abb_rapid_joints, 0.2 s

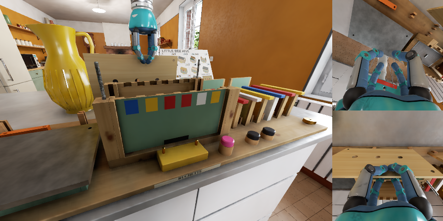R joints 103 22 -83 42 -74 93 -7, 589 -87 201, 1 1 -100, -68 -73 -1, 4, tips 0 -8 121, 9 0 123, 0 9 123, -9 0 122. L joints 102 57 -70 106 -68 96 59, 409 168 259, 1 0 -100, 97 -22 1, 30, tips 0 22 123, 22 0 123, 0 -22 123, -22 0 123. Torso joints 481. Base. Head -17 24. Camera 165 -27 209, 87 -27 -41, -30 -96 0
T_ROB_R: MoveAbsJ [103.3,22.4,-83.3,42.1,-74.1,92.7,-6.8], vmax, fine, tool0;
T_ROB_R: g_MoveTo 4.3;
T_ROB_R: Set_thumb [0.0,-8.3,121.4];
T_ROB_R: Set_index [9.2,0.0,122.9];
T_ROB_R: Set_middle [0.0,9.4,123.0];
T_ROB_R: Set_ring [-9.3,0.0,122.0];
T_ROB_L: MoveAbsJ [101.8,57.5,-70.5,106.1,-68.5,96.5,59.3], vmax, fine, tool0;
T_ROB_L: g_MoveTo 30.0;
T_ROB_L: Set_thumb [0.0,21.9,123.3];
T_ROB_L: Set_index [21.6,0.0,123.1];
T_ROB_L: Set_middle [0.0,-21.6,123.1];
T_ROB_L: Set_ring [-21.5,0.0,122.7];
Set_torso [481.0];
Set_base [0.0,0.0,0.0];
Set_head [-17.2,24.0];

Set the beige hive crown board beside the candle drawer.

T_ROB_R: MoveAbsJ [103.3,21.9,-83.3,41.1,-74.0,93.2,-7.3], vmax, fine, tool0;
T_ROB_R: g_MoveTo 0.0;
T_ROB_R: Set_thumb [0.0,20.7,96.3];
T_ROB_R: Set_index [-32.8,2.0,71.9];
T_ROB_R: Set_middle [0.0,-33.6,71.0];
T_ROB_R: Set_ring [31.7,2.0,75.0];
T_ROB_L: g_MoveTo 30.3;
T_ROB_L: Set_thumb [0.0,22.4,123.2];
T_ROB_L: Set_index [21.7,0.0,123.1];
T_ROB_L: Set_middle [0.0,-21.7,123.1];
T_ROB_L: Set_ring [-21.6,0.0,122.7];
Set_base [-0.1,0.0,0.0];
Set_head [-17.1,24.0];
